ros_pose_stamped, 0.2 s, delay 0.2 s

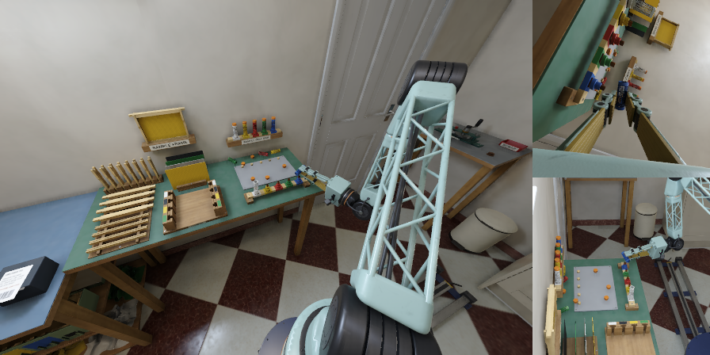R 676 -284 108, 94 34 0, -9 24 97, 23. Camera 58 179 710, 70 -28 -66, -37 -93 0
pose: {position: {x: 0.6763, y: -0.2842, z: 0.1077}, orientation: {x: 0.328, y: 0.626, z: 0.524, w: 0.475}}
gripper: {position: 0.0227}

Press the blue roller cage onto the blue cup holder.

pose: {position: {x: 0.6761, y: -0.2837, z: 0.1031}, orientation: {x: 0.513, y: 0.487, z: 0.649, w: 0.280}}
gripper: {position: 0.0123}
